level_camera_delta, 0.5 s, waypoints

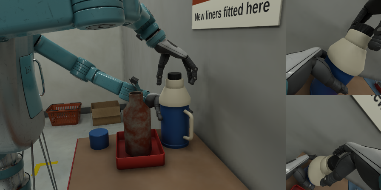R 99 159 729, 0 100 0, 100 0 5, 90, tips 15 -5 124, 21 99 126, 4 100 126. L 101 279 731, 34 34 -88, -93 0 -36, 94, tips 16 12 123, 21 -101 126, 4 -94 127. Base. Camera 379, -1 27 96, 100 4 0

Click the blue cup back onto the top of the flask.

R495451496500467500501t500499500i500500500m500500500 L500502501500500500485t501461503i499523503m500515499
